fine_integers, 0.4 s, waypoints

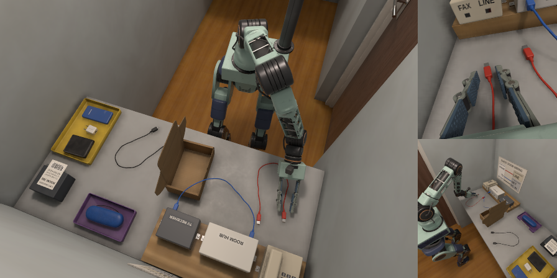R 572 274 36, 82 9 -57, 11 -99 -1, 36. Base. Camera 888 78 1173, -42 -14 -90, -26 97 -3
57182,27400,3613,-27298,-1420,-14322,3593,0,0,0

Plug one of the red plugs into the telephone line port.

58984,27570,1822,-27272,-1457,-14331,3593,-3,0,0
